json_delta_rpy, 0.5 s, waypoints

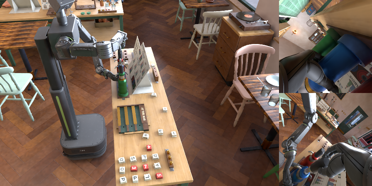R 439 7 368, 0 0 -100, -2 100 0, 25, tips 12 19 104, 20 57 105, 5 56 105, -9 36 47, -18 35 43. L 433 3 110, 100 2 0, -2 100 0, 80, tips 13 8 104, 17 -85 106, 3 -86 105, -11 -86 102, -23 -84 88. Base. Camera 412 -1575 1312, 9 74 -66, 99 -12 -1

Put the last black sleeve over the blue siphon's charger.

{"right": {"position": {"x": -0.2, "y": 0.0, "z": 0.2}, "grip": 0.13, "thumb": {"thumb_x": 3.0, "thumb_y": 19.0, "thumb_z": -5.0}, "index": {"index_x": -1.4, "index_y": -9.7, "index_z": -2.8}, "middle": {"middle_x": -1.0, "middle_y": -9.0, "middle_z": -4.0}, "ring": {"ring_x": -0.3, "ring_y": -0.6, "ring_z": -0.3}, "little": {"little_x": 0.6, "little_y": -0.8, "little_z": 0.7}}, "left": {"position": {"x": 6.8, "y": 0.8, "z": 0.5}, "rotation": {"roll": 0.0, "pitch": 0.1, "yaw": 0.1}, "grip": 0.90, "thumb": {"thumb_x": -0.6, "thumb_y": -6.6, "thumb_z": 0.1}, "index": {"index_x": 0.0, "index_y": -2.6, "index_z": -0.9}, "middle": {"middle_x": 0.0, "middle_y": 5.0, "middle_z": 0.0}, "ring": {"ring_x": 0.0, "ring_y": 5.4, "ring_z": 0.0}, "little": {"little_x": 0.1, "little_y": 5.6, "little_z": 2.3}}, "base": {"forward": 0.0, "left": 0.1, "turn_left": 0.0}}
